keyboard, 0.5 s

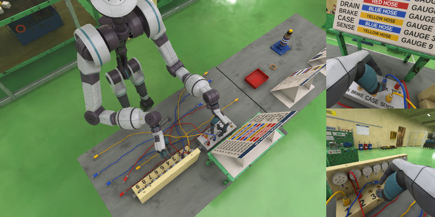R 33 1458 475, 47 83 -30, -21 -23 -95, 6, tips 22 40 153, 23 78 155, 9 55 93. L 348 1476 623, -26 77 -58, -93 -4 36, 14, tips 21 -34 153, 23 -82 155, 9 -54 93. Base. Camera 1580, 0 88 48, 100 0 0

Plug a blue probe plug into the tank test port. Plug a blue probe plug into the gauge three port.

R> d6 r7 w16 k16 q10 j9 thumb 0 -3 0 index 0 0 1 middle 0 0 1
